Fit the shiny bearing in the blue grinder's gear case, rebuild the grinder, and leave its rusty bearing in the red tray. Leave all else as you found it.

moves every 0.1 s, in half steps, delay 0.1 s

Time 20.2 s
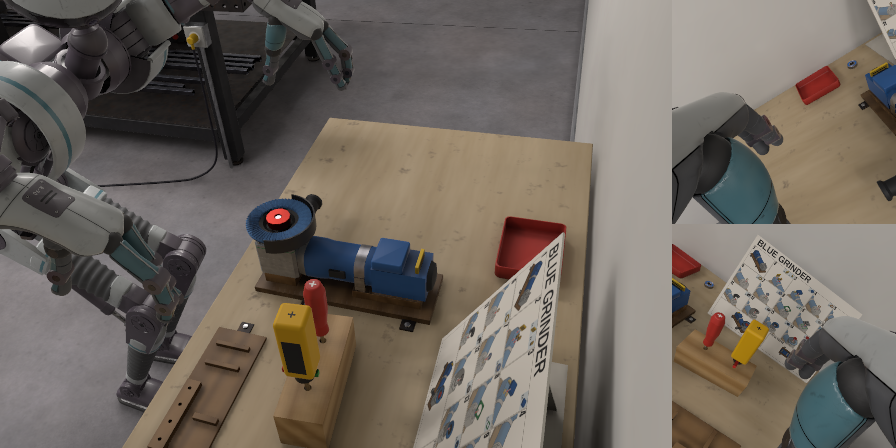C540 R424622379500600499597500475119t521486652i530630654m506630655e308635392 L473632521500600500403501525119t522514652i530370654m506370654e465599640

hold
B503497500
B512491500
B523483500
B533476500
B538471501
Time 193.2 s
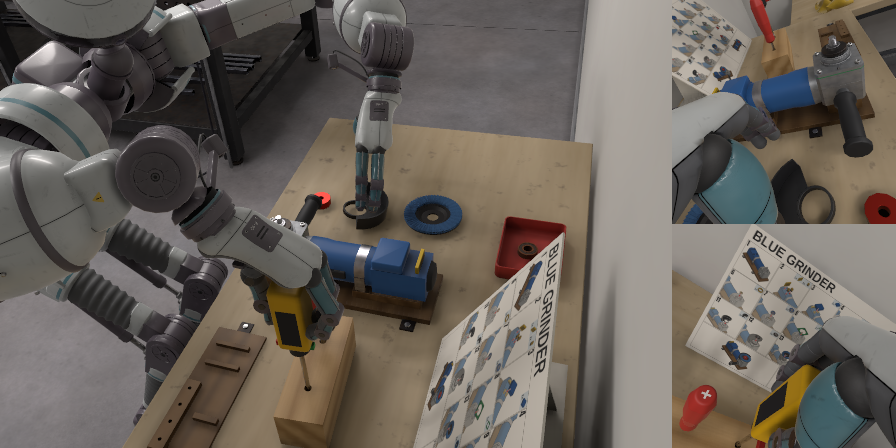C540 R473644385500600499593500464035t517529653i534583655m509587655e338611370 L497678501482598499499501600119t521521647i530363649m506361650e484629637

R499498502
hold
R500500500
R500514500
R500530500
R500540500
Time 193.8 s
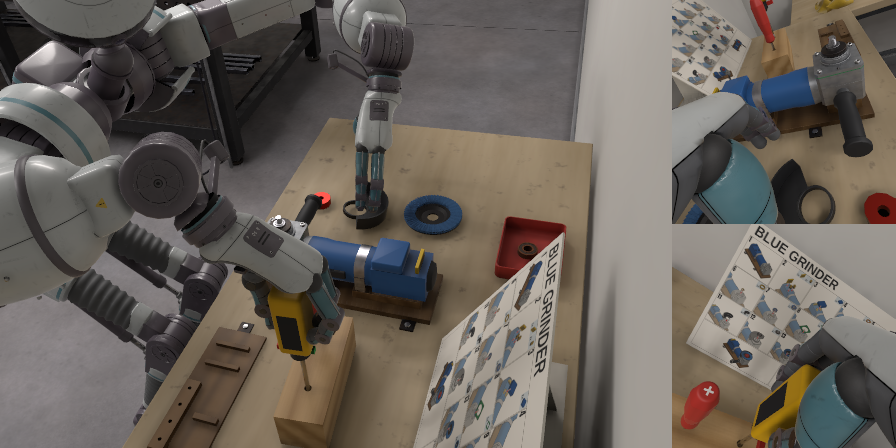C540 R473647385500600499593500464035t517529653i534583655m509587655e338612369 L497678501482598499499501600119t521521647i530363649m506361650e484629637

R500542500
R499538502
R499532502
R500522500
R500514500
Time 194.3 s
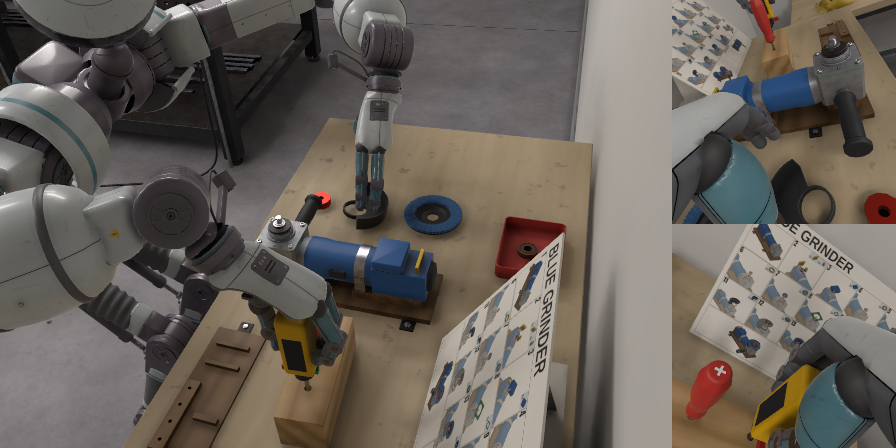C540 R473658385500600499593500464035t517529653i534583655m509587655e337617368 L497678501482598499499501600119t521521647i530363649m506361650e484629637

R500506500
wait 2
R499502502t504524494i499489497m499488496
Rt501500500i500499500m500499500
Rt500499500i500501500m500501500
hold
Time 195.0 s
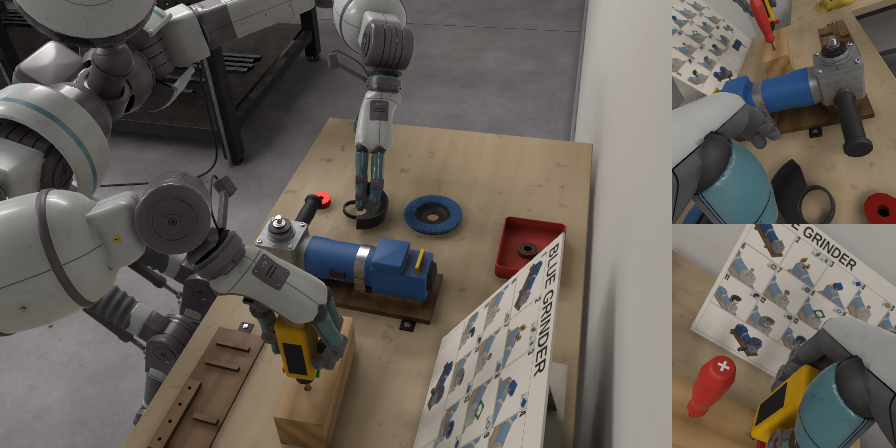C540 R473659385500600499593500464037t517528653i534584655m509587655e337618368 L497678501482598499499501600119t521521647i530363649m506361650e484629637

Rt500501500i500501500m500501500
Rt500500499i500501500m500501500
Rt500496500i500505500m500505500
Rt503493500i499510500m500509500
Rt504491501i499511500m500511500
Rt504492500i500510500m500510500
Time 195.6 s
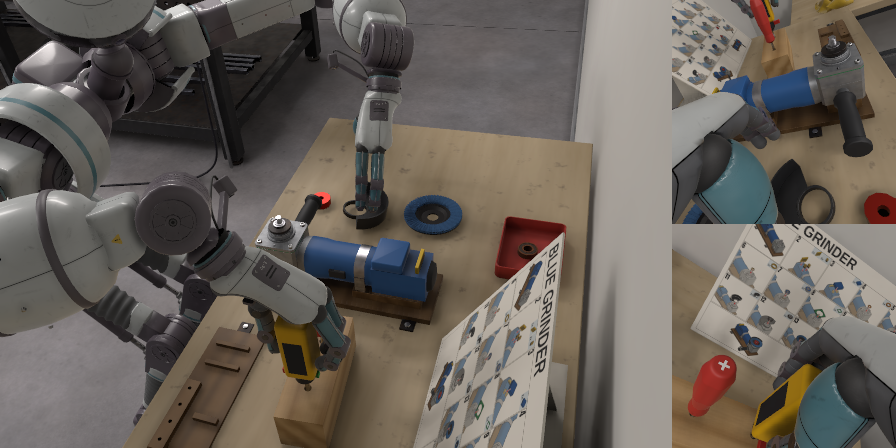C540 R473659385500600499593500464051t518522653i534592655m510595655e337618368 L497678501482598499499501600119t521521647i530363649m506361650e484629637

Rm500505500
Rt501498500m500501500
Rt501500500i500501500m500498500
hold
R500488500
R500470500
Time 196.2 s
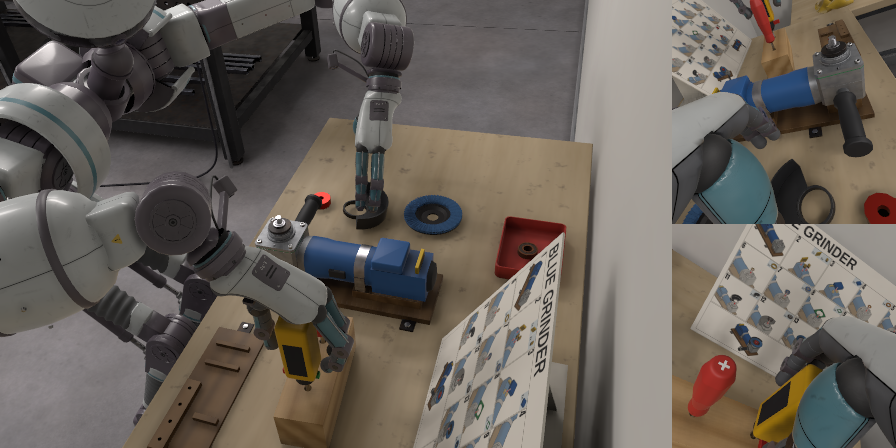C540 R473659385500600499593500464063t521516653i534599655m510600655e337618368 L497678501482598499499501600119t521521647i530363649m506361650e484629637

R500454500
R500446500
R500444500
R500444500
R500444500
